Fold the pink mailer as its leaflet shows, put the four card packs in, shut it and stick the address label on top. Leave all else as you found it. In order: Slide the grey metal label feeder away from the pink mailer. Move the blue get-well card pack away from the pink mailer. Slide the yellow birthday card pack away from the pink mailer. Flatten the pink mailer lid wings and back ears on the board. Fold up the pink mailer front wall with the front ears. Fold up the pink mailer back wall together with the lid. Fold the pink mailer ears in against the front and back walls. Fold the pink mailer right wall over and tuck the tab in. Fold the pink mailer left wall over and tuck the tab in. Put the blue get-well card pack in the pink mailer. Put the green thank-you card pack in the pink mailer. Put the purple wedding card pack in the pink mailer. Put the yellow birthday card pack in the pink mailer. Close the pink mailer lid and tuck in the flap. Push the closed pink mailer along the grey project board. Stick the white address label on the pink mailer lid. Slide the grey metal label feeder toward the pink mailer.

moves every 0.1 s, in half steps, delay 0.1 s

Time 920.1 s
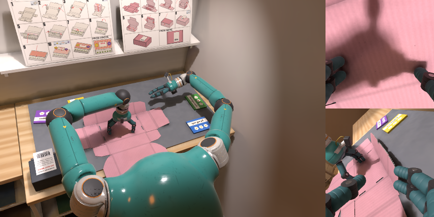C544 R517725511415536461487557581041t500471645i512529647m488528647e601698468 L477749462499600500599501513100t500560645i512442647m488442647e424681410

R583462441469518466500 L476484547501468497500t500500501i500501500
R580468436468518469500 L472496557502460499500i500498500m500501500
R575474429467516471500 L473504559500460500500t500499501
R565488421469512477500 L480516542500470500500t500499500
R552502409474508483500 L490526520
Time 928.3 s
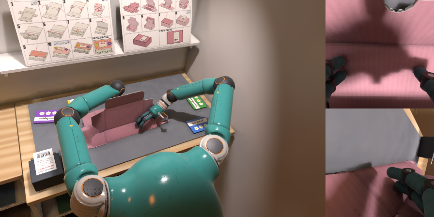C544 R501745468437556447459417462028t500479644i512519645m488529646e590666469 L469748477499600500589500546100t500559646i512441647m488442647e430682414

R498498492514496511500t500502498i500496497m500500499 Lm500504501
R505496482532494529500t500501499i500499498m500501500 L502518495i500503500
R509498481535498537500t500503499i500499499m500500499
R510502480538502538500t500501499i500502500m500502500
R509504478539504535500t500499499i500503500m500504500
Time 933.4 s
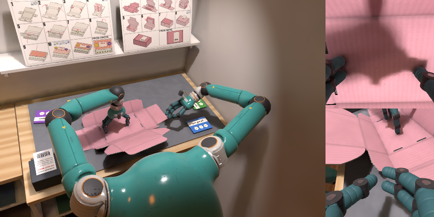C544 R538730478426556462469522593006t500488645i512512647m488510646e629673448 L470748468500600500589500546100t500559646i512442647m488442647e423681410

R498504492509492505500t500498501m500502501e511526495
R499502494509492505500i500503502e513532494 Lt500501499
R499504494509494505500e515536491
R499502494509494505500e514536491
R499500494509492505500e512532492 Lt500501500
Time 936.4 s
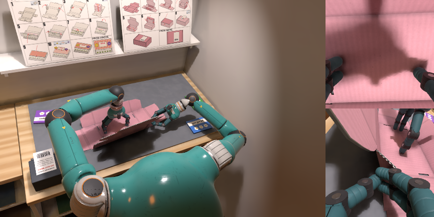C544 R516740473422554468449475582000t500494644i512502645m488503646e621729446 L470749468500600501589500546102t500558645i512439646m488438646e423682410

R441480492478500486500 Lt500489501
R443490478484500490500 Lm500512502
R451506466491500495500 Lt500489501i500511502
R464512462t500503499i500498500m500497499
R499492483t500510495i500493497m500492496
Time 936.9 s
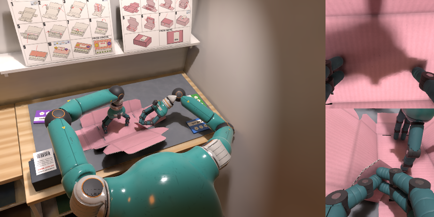C544 R502738467427556459447492584000t500495644i512503646m488503646e607727456 L470749468500600501589500546099t500556645i512440646m488440646e423681410

R533466513t500517491i500487493m500486493 Lt500493501i500508501m500509501
R552450531t500518490i500486492m500486492 Lt500494501i500507501m500507501
R551452538499500498500i500486493 Lt500496501i500506501m500506501
R526474561491504495500m500487493 Lt500498501i500504501m500505501
R496498586484510490500t500513492i500489494m500489494 Lt500500501m500504501
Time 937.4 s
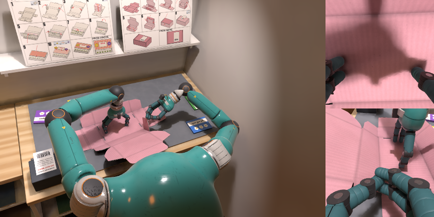C544 R512728472428556460447493585000t500498643i512501645m488501645e612722456 L470748468500600501589500546097t500555646i512441646m488441646e423681410

R481512600481512487500t500507496i500494497m500494497 Lt500501500i500503500
R479512601481512487500t500501499i500499499m500499499 Li500502500m500503500
R479514601481512487500t500497501i500502501m500502501 Lt500502500m500502501
R479514601481514489500
R481512591483512488500 Lm500502501
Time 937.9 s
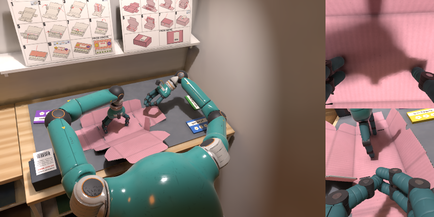C544 R507730498429556457457514589000t500496644i512503646m488503646e595717466 L470749468500600501589500546097t500556645i512441646m488441646e423681410

R483512581484512490500t500499500
R482514570487510491500 Lt500503500
R481526553489508492500
R477534540492506493500
R474542525495504494500 Li500501501
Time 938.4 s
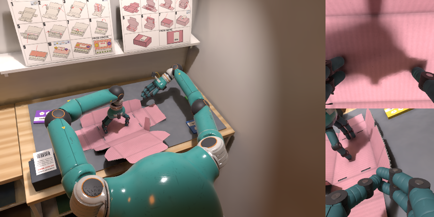C544 R502734516429555456466529590000t500495644i512503646m488503646e572707473 L470749468500600501589500546097t500556645i512441646m488441646e423681410

R469548504
R465556486 Lm500501501
R462550480
R465544468t500503499i500496499m500497499
R484518457500496500500m500496498 Lm500504501
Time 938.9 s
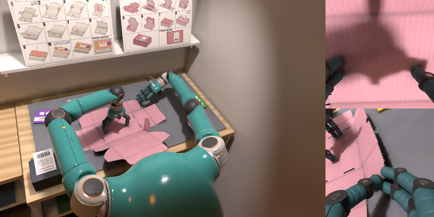C544 R496744517429556458470530591000t500495644i512512648m488506647e563707472 L470749467501600500589499546099t500555645i512438646m488438646e423681410

R507490448502494504500 Lt500501501i500507501m500507501
R510476438507488506500i500486496 Lt500499501i500510502m500509502
R501478431510482506500t500501500 Lt500496501i500512502m500511502
R483486426511480508500t500501500i500484495m500492497 Lt500494501i500512502m500512502
R466500428511480508500i500485496 Li500512502m500512502
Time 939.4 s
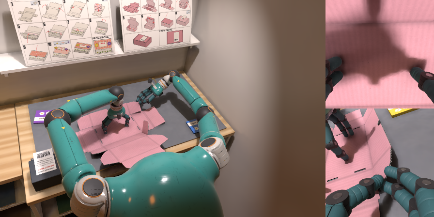C544 R498737506428556460464519591000t500497643i512512647m488505646e580716470 L470749467501600501589499545098t500553645i512438646m488438646e422682409

R448514436509482505500
R433528447505486502500 Lt500500501i500508501m500509501
R427534466502492499500t500507498 Lt500502501i500506501m500507501
R428542479t500512496m500494499 Lt500506501i500504501m500504501
R447546485t500518494i500503502 Li500502501m500503501
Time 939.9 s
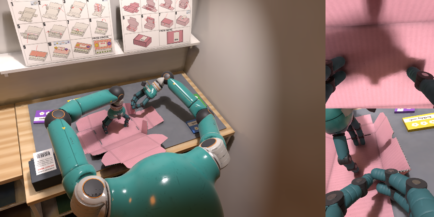C544 R488733495429556458455510589000t500481649i512495642m488501641e580719469 L470748467500600501589499546089t500548646i512442646m488442646e423682409

R497506508500500500500t500523492i500503502m500498504 L494506507499500498500t500507500m500502501
hold
Rt500525490i500499500m500501504 L496506506500500500500
hold
Rt500524489i500497498m500498502
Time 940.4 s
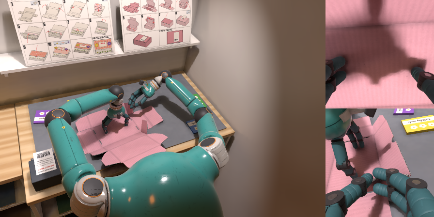C544 R486732496429556458455510589000t500482649i512498644m488498641e578718469 L470748468500600500589500546095t500555646i512443647m488443647e423681410

Lt500501500
Rt500526488i500496497m500497501 Lt500504500i500499500m500499500
hold
Rt500527488i500495498m500496501
R505504502t500528487i500495497m500495500 L499508503
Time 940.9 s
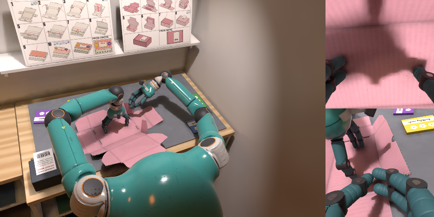C544 R486732496429556458455510589000t500482649i512498643m488498641e579718469 L470748468500600500589500546100t500558646i512442647m488442647e423681410

R532486516 L499512503
R549474524t500525488i500497498m500496500 L498514501i500501500m500501500
R548478517501498502500t500500497i500511502m500510502
R537492504501496502500t500480500i500530504m500527503 Lt500500499i500502500m500502500
R529502495503494501500t500473501i500537504m500532503
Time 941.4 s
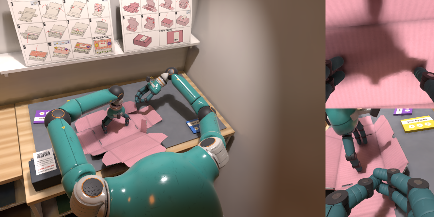C544 R495728499429556457454509588000t500493644i512501643m488502644e583715470 L470749468500600501589500546102t500559646i512440646m488440646e423681410

R523506493503494501500t500470501m500527502 L500514500i500503500m500503500
R523506493503496501500i500519500m500520500 Lm500503501
R523508492503496501500t500490500m500511500 Li500504501
R523508493503496501500t500496500 Lm500504501
R523508493501496502500
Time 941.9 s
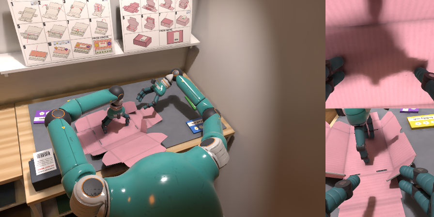C544 R502729497430556456450506587058t500462645i512537647m488537647e589716468 L470749468500600501589500546102t500560645i512440646m488440646e423681410

R523506492501496502500 Lt500499501i500505501
R523506492503496501500
R522506494504496503500 Lm500505502
R522508494504494503500 Li500506502
R523508492 Lm500505502
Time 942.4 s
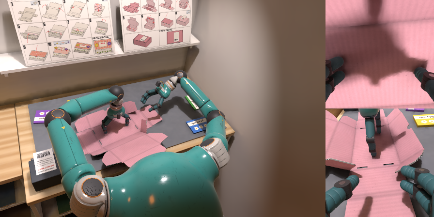C544 R508731495430556455447503585060t500461645i512538647m488538647e594717466 L470749468500600501589500546102t500560645i512441646m488441646e423681410

R523506492503496501500 Lm500506502
R523508493503496501500
R518506496501496502500 Li500506501
R510504498 Lm500506501
Lt500498501
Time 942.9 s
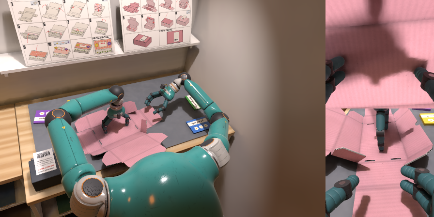C544 R514732493431556453444501583060t500461645i512538647m488538647e599718464 L470749468499600500589500546101t500560645i512441647m488441647e423681410

hold
Li500506501m500506501
hold
Lm500507501
hold
R501502502 Lt500497500
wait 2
Lt500497500
Rt500497500i500503500m500503500
Rt500489500i500511500m500511500 Lm500508501
Rt500481500i500519500m500519500 Li500507501
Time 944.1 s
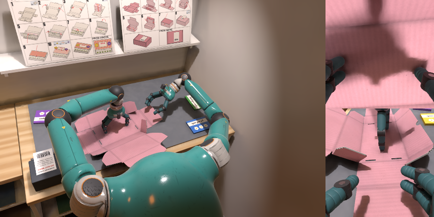C544 R514732493431556453444501583062t500460645i512539647m488539647e600718464 L469749468499600500589500546101t500560645i512442647m488441647e423681410

Rt500475500i500525500m500525500
Rt500473499i500523500m500523500
Rt500475496i500525495m500525495 Lt500496500
Rt500474489i500528488m500529488 Li500507500
Rt500473483i500531483m500532483
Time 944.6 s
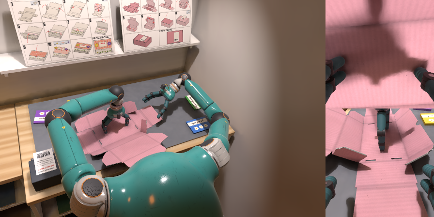C544 R514732493431556453444501583126t500424644i512573646m488572646e600718464 L469749468499600500589500546100t500559645i512442647m488442647e423681410

Rt500477484i500526485m500526485 L501514502t500497501
Rt500485488 Li500505501m500508501
R494506501 Li500504501
R468528502503496501500 L501522502i500503501
R440552504503492501500 L501528502m500508501
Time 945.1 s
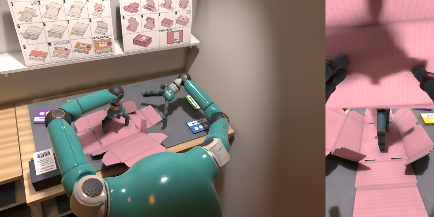C544 R513733493432556453444500583126t500398626i512603629m488602629e599719464 L470749468500600500589500546098t500558646i512444646m488442646e423681410

R423564505503492501500 Li500502501
R422564504504492503500 Lt500499500m500509501
R429558494
R434550482503496501500 Lt500500501i500502502
R442534474502494499500
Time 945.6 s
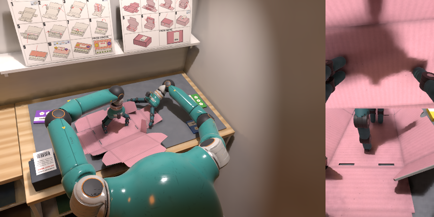C544 R494749491434556450438497579126t500398626i512603629m488603629e583725466 L470749468499600501589500546098t500558645i512443646m488441646e423682410

R451516472500492500500 Lt500501501i500501502
R473506471500494500500
R494504468500496500500m500499500 Lt500502500
R512504468 Li500501501m500506502
R520504468 L497530499t500503500m500505502
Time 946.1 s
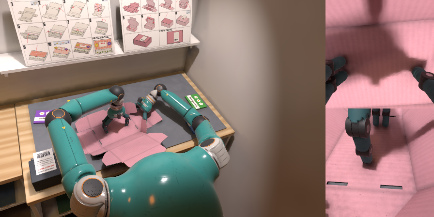C544 R487751483436556447434497575126t500398625i512604627m488603628e577728465 L470748468500600501589500546096t500557646i512443647m488444646e423681410

R522502467i500497501 Lt500504500i500501501
R521502470i500497502 Li500500501m500504502
R513504481i500496503 Lt500504499m500503501
R505504491 Lt500504499i500499500m500502501
Lt500504499m500502501
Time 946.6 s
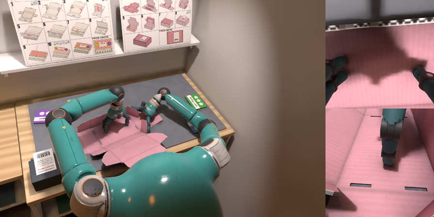C544 R491751477436556447435496576126t500398625i512602628m488601629e586731462 L470748468499600500589501546097t500558646i512443647m488445647e423681410

Rm500501499 Lm500502501
R500504496 Li500499500m500501501
R489502490500506500500 Lt500503500
R479500483500514500500t500504504i500499501m500495503 Lm500500501
R476496482498514501500t500505504m500494503 Li500499500
R476492487495508503500t500505504i500499500m500494503 Li500499500m500500501
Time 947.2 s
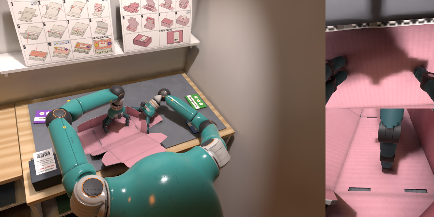C544 R490751476433556451440497580126t500398626i512603628m488601630e588732461 L470749468499600500589501546099t500559645i512442647m488444647e424681410

R478488495493502503500t500505505i500499501m500495503
R480486500493498503500t500504503i500497503m500500501
R484482503494498505500m500501500
R488480503493500508500t500505504i500494505m500497502 Li500504501
R493478503491500509500t500504503i500493505 Lt500500501m500505502
